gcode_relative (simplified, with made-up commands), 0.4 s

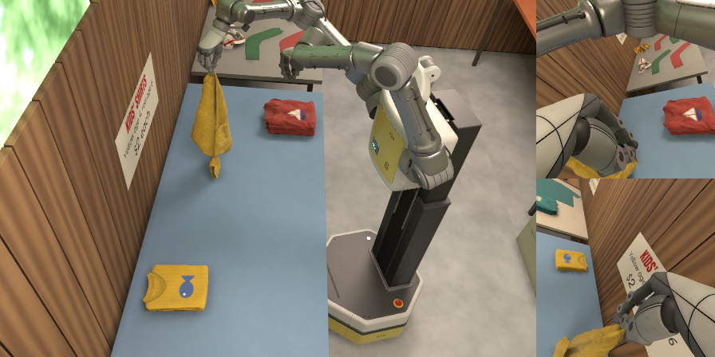R 685 -381 524, 0 0 -100, 84 55 0, 0, tips 21 62 128, 29 62 137, 5 45 129, -11 52 132. L 400 -295 522, 0 0 -100, -31 95 0, 0, tips 18 -46 132, 26 -56 136, 6 -53 135, -11 -55 131. Base. Camera 877 1109 1590, -19 -64 -74, -97 23 4

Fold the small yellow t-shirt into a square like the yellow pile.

G4 P0
